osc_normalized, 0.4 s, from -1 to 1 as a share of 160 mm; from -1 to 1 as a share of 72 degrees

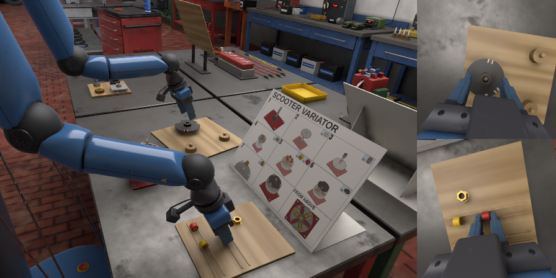R 543 -300 29, 35 6 -94, 17 -99 0, 20. L 563 307 84, 32 11 -94, 33 -94 0, 60. Base. Camera 355 -810 599, 23 84 -49, 97 -24 4

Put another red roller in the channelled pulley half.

[0.002, 0.004, 0.031, -0.003, -0.002, 0.003, 0.79, 0.000, 0.000, 0.000, 0.000, 0.000, 0.000, -0.28, 0.000, 0.000, 0.000]
